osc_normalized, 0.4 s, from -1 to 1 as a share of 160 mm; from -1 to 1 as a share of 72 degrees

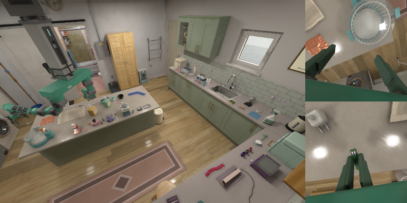R 419 -463 916, 1 0 -100, 70 71 0, 12. L 623 395 1216, 0 0 -100, 0 100 0, 104. Base. Camera -1308 943 2287, 22 -75 -63, -97 -25 -4

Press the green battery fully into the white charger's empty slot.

[-0.495, -0.139, 0.198, 0.001, -0.001, 0.321, 1.00, 0.000, 0.000, 0.000, 0.000, 0.000, 0.000, -1.00, 0.000, 0.000, 0.000]
